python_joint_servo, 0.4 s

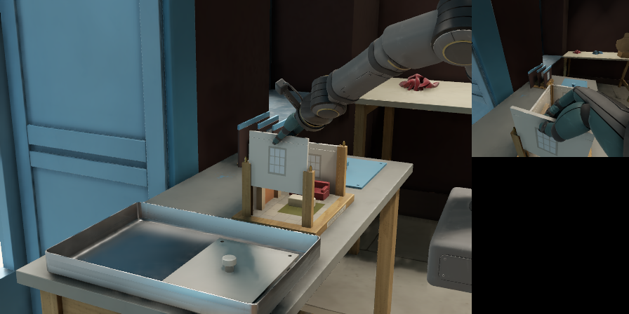R joints -73 49 -77 124 -10 10 134, 527 -74 203, 72 -3 -69, -4 -100 0, 1, tips 12 32 104, 16 45 105, 4 46 105. Torso joints 559. Base. Camera 69 1121 538, 41 -87 -28, -91 -42 0
arm.servo_j([-1.276, 0.858, -1.350, 2.168, -0.166, 0.175, 2.338])
arm.gripper.move(0.001)
arm.move_thumb(0.012, 0.032, 0.104)
arm.move_index(0.016, 0.045, 0.105)
arm.move_middle(0.004, 0.046, 0.105)
torso.move(0.559)
base.move(0.000, 0.000, 0.000)

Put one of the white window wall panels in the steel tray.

arm.servo_j([-1.422, 0.663, -1.554, 2.107, -0.279, 0.357, 2.243])
arm.gripper.move(0.000)
arm.move_thumb(0.015, 0.048, 0.097)
arm.move_index(0.017, 0.035, 0.101)
arm.move_middle(0.004, 0.041, 0.103)
